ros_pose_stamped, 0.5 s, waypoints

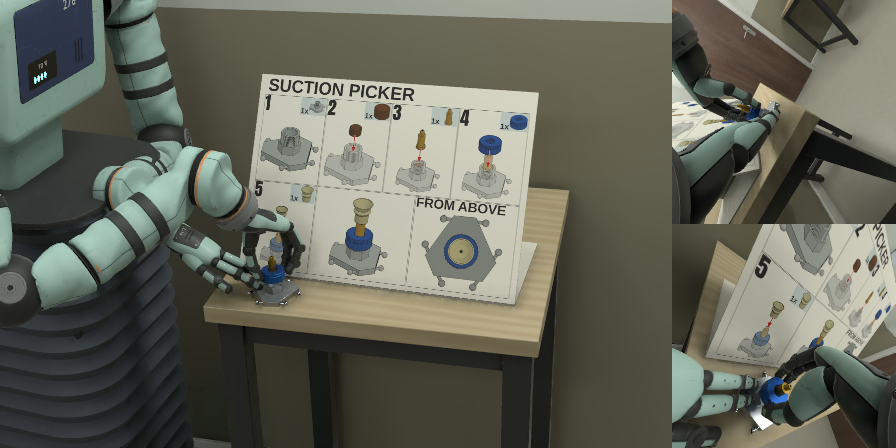R 408 -4 43, 1 0 -100, 62 78 1, 32, tips 13 17 105, 21 61 106, 6 62 106. L 305 6 -15, 10 24 -97, -99 -2 -11, 25, tips 47 -87 63, 23 -121 81, 4 -129 85. Base. Camera 1040 -1273 827, -34 82 -45, 93 36 -5
right_pose: {position: {x: 0.4082, y: -0.0043, z: 0.0433}, orientation: {x: 0.330, y: 0.944, z: 0.001, w: 0.004}}
right_gripper: {position: 0.0322}
right_thumb: {thumb_x: 0.0129, thumb_y: 0.0167, thumb_z: 0.1046}
right_index: {index_x: 0.0207, index_y: 0.0613, index_z: 0.1059}
right_middle: {middle_x: 0.0057, middle_y: 0.0615, middle_z: 0.1058}
left_pose: {position: {x: 0.3047, y: 0.0058, z: -0.0149}, orientation: {x: -0.711, y: 0.691, z: 0.046, w: 0.122}}
left_gripper: {position: 0.0254}
left_thumb: {thumb_x: 0.0466, thumb_y: -0.0869, thumb_z: 0.0627}
left_index: {index_x: 0.0226, index_y: -0.1210, index_z: 0.0806}
left_middle: {middle_x: 0.0039, middle_y: -0.1289, middle_z: 0.0854}
base: {forward: 0.0000, left: 0.0000, turn_left: 0.000}

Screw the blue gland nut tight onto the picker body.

right_pose: {position: {x: 0.4092, y: -0.0042, z: 0.0416}, orientation: {x: 0.330, y: 0.944, z: 0.001, w: 0.003}}
right_gripper: {position: 0.0411}
right_thumb: {thumb_x: 0.0128, thumb_y: 0.0126, thumb_z: 0.1046}
right_index: {index_x: 0.0195, index_y: 0.0658, index_z: 0.1059}
right_middle: {middle_x: 0.0057, middle_y: 0.0667, middle_z: 0.1057}
left_pose: {position: {x: 0.3011, y: 0.0093, z: -0.0320}, orientation: {x: -0.706, y: 0.696, z: 0.091, w: 0.093}}
left_gripper: {position: 0.0102}
left_index: {index_x: 0.0266, index_y: -0.0929, index_z: 0.1007}
left_middle: {middle_x: 0.0078, middle_y: -0.1117, middle_z: 0.0993}
base: {forward: 0.0000, left: 0.0001, turn_left: 0.000}
